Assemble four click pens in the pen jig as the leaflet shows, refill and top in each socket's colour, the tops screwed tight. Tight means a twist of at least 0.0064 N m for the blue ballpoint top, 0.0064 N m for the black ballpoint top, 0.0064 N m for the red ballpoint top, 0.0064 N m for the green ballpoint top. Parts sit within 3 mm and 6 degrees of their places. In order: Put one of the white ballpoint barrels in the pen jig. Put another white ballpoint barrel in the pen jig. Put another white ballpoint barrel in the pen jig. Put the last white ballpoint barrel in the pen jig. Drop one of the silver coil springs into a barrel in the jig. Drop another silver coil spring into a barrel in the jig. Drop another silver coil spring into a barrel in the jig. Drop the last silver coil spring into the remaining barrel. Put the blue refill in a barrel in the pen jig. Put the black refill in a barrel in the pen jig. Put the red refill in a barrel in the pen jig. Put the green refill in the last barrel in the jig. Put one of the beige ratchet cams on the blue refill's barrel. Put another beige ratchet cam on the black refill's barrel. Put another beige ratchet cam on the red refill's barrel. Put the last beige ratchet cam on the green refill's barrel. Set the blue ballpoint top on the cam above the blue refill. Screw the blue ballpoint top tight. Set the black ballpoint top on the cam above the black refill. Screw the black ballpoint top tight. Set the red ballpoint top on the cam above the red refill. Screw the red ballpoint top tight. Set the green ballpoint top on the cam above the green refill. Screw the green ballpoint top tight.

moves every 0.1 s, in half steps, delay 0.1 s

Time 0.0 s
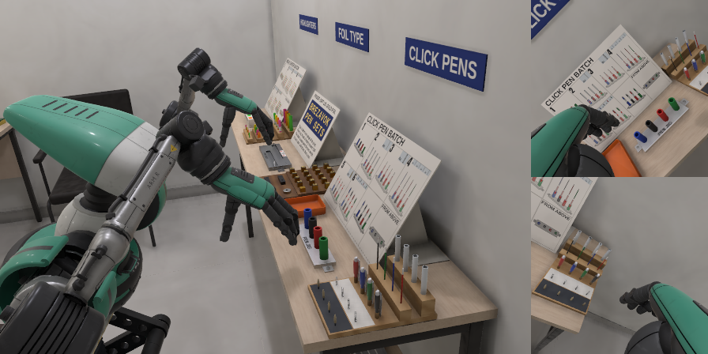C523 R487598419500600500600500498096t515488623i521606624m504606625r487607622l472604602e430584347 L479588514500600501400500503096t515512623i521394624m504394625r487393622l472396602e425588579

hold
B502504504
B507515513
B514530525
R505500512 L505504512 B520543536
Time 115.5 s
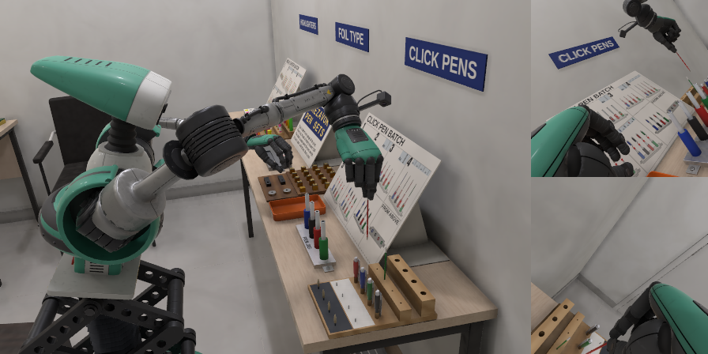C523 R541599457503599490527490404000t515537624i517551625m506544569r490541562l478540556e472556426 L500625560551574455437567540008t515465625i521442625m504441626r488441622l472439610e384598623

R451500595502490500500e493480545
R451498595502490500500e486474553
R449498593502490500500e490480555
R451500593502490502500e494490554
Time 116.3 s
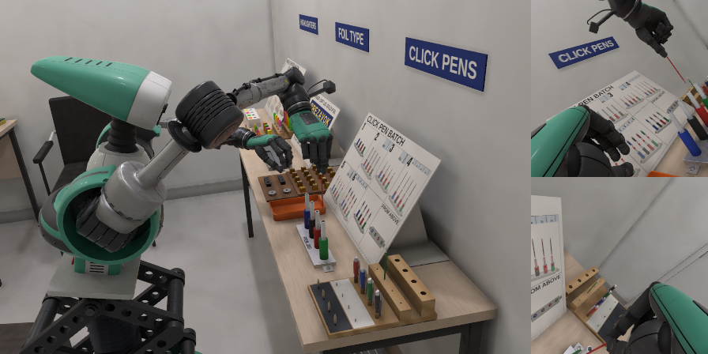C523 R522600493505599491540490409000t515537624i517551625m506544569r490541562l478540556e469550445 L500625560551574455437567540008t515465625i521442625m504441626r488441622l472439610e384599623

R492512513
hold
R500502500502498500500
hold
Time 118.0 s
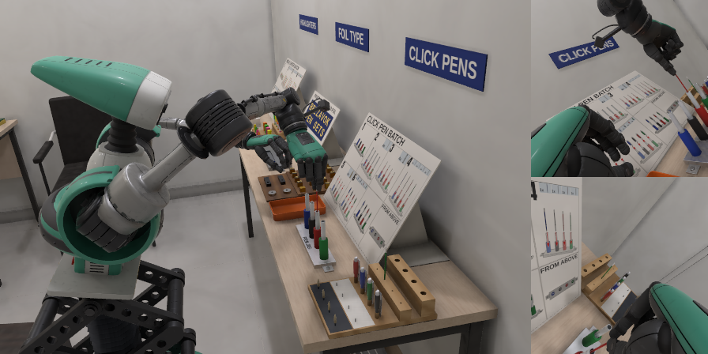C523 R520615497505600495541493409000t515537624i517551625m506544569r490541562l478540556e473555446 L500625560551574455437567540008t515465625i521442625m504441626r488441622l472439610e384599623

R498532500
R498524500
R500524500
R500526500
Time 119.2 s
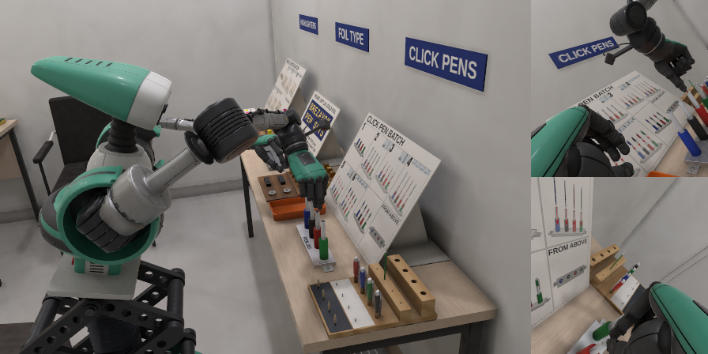C523 R520626497505600495541493409000t515537624i517551625m506544569r490541562l478540556e475559447 L500625560551574455437567540008t515465625i521442625m504441626r488441622l472439610e384599623

hold
R500500500t500498499i500501500
Rt500498500i500502501
R500496498t500497500i499503500
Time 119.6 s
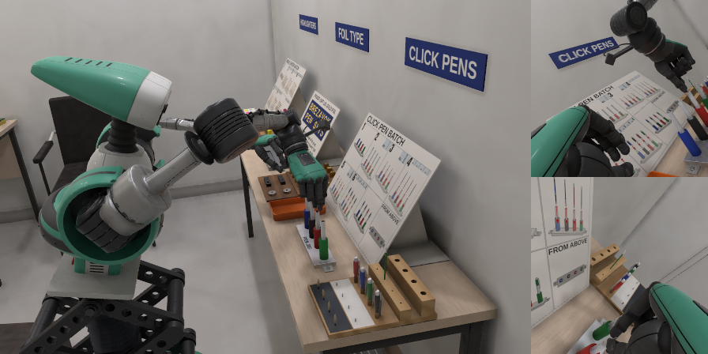C523 R520626497505600495541493409000t515535624i517553626m506544569r490541562l478540556e475559447 L500625560551574455437567540008t515465625i521442625m504441626r488441622l472439610e384599623

R503484494t500492500i498510500m500500502r500500502l500500501
R505470489500502500500t500487500i498517500m500500503r500499503l500499502
R515470478500504500500i499515500m500499503l501499503
R522480464498506500500t501494500m500500502
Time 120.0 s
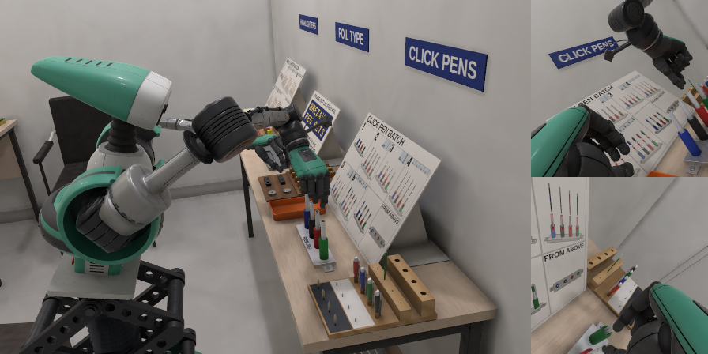C523 R521622496505600495540493409014t515526624i515565626m506544572r490541564l478540557e475558446 L500625560551574455437567540008t515465625i521442625m504441626r488441622l472439610e384599623

R534490448498508500500t501500500m500500502r500500502e499496476
R542496436498510500500t500501500l500500501
R549498425498512500500t500501500
R554502420498514500500
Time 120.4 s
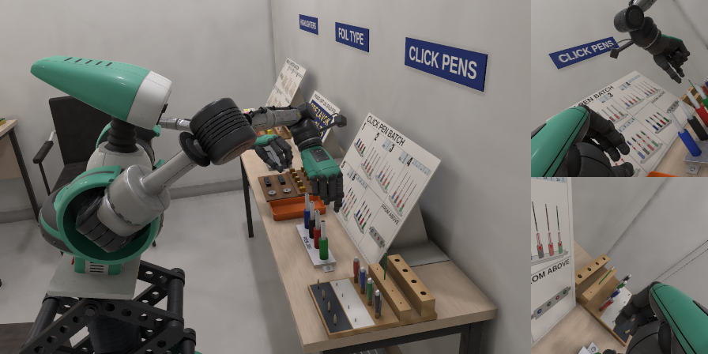C523 R528620485504600493535492407019t515523624i515571626m506543574r490540566l479539559e475558441 L500625560551574455437567540008t515465625i521442625m504441626r488441622l472439610e384598623

R556500416498514500500
R556500414498514500500e503510472
R554500414496514500500e503510476
R554500416496516500500e506514485
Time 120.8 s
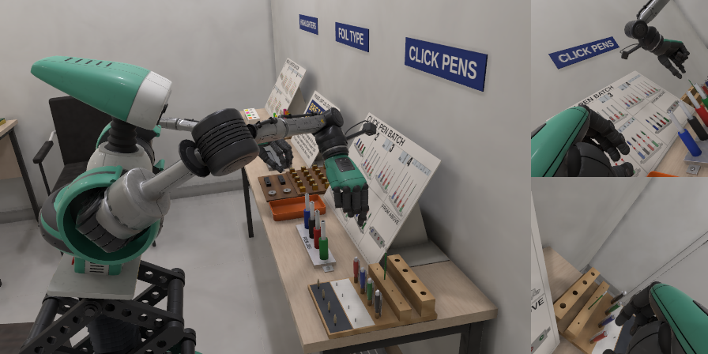C523 R541621466503600491524491403019t515523624i515571626m506543574r490541566l479539559e476561433 L500626560551574455437567540008t515465625i521442625m504441626r488441622l472439610e384599623

R551502421498514500500e508516487
R544510433498510500500
R530516453
R515520474
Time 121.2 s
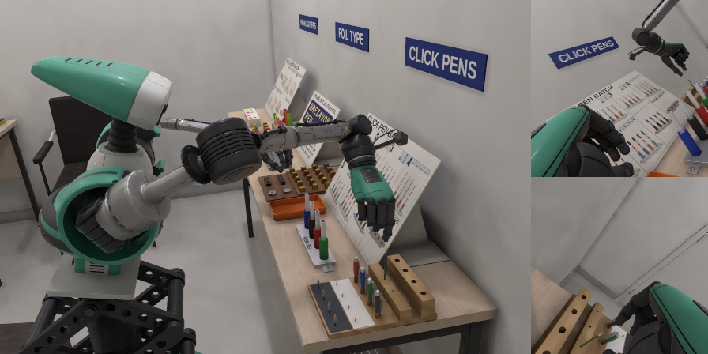C523 R550623452502599490517490402019t515523624i515571626m506543574r490541566l479539559e478564430 L500625560551574455437567540008t515465625i521442625m504441626r488441622l472439610e384599623

R507514491
R502504498
hold
hold
R498514502t500503500i500496500
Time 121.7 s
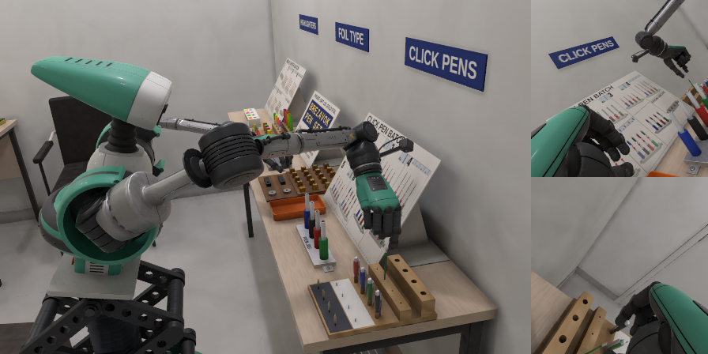C523 R551624451502599490517490402019t515523624i515571626m506543574r490541566l479539559e478565430 L500625560551574455437567540008t515465625i521442625m504441626r488441622l472439610e384599623

R498526502t500505500i500494500
R498528502i500493500
R500516502t500504500i500493500
Rt500504500
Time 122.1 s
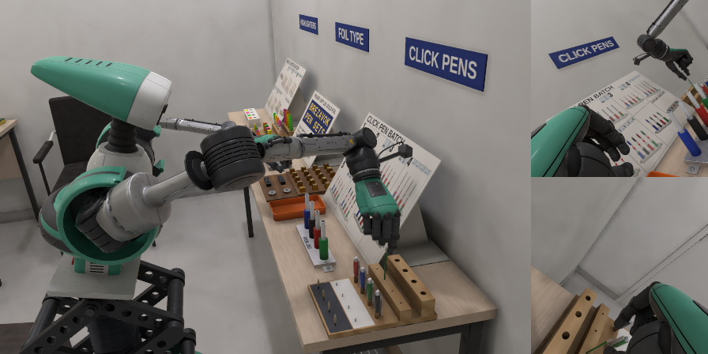C523 R551628451502599490517490402012t515527624i515565626m506543574r490541566l479539559e479567430 L500625560551574455437567540008t515465625i521442625m504441626r488441622l472439610e384599623

R498502500t500504500
R498500500t500501500i501497499
Rt500502500i500500499
hold
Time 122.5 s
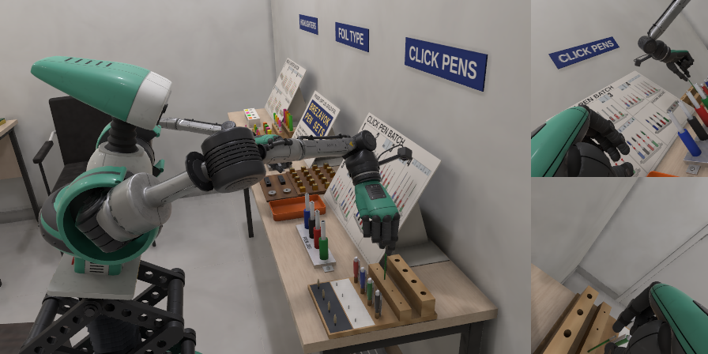C523 R551629451502599490517490402005t515531624i516560625m506543574r490541566l479539559e479567430 L500625560551574455437567540008t515465625i521442625m504441626r488441622l472439610e384599623

hold
R500498500
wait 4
Rt499505500i500497501
hold
Rt500505500i501496500
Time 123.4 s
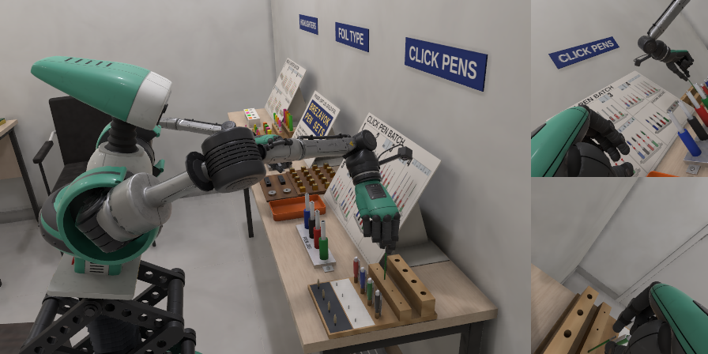C523 R551629451502599490517490402003t515534624i516560625m506544574r490541566l479539559e479567430 L500625560551574455437567540008t515465625i521442625m504441626r488441622l472439610e384599623

Rt500505500i501493500
Rt500504500
Rt500505500i500494499
Rt501503499i501495498r500500499
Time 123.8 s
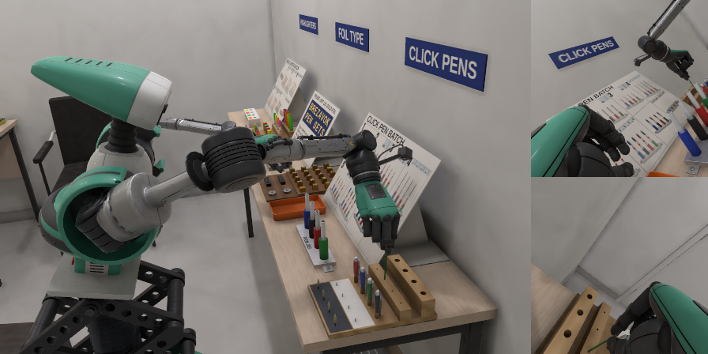C523 R551629451502599490517490402000t515539625i516555626m506544574r490541566l479539559e479567430 L500625560551574455437567540008t515465625i521442625m504441626r488441622l472439610e384599623

Rt501504498m500500498r500500498l500500498
Rm500500497r500500497
Rm500500497l500500497
Rt500503499m500500497r499500498
